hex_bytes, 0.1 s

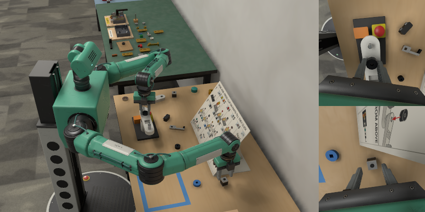R 292 1263 1155, 1 100 0, 94 -1 33, 51. L -86 1190 1546, 0 100 2, 100 0 -5, 28. Base. Camera 1325, 0 60 80, 100 1 0

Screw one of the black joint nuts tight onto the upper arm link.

80080080080080080089A800800800800800800FFF800800800
